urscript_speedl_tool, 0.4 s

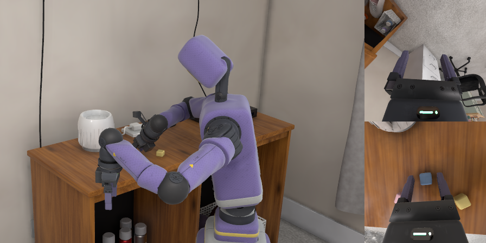R -136 788 1833, -47 77 43, 68 0 73, 48. L -167 728 1343, 0 100 0, -5 0 -100, 68. Camera 814, 2 34 94, 100 -4 0

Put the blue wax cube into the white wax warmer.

speedl(in_tool([-0.012, 0.000, 0.014, 0.00, 0.00, 0.00]), a=5) # right
rq_move(75) # right
speedl(in_tool([0.000, 0.000, 0.000, 0.00, 0.00, 0.00]), a=5) # left
rq_move(0) # left
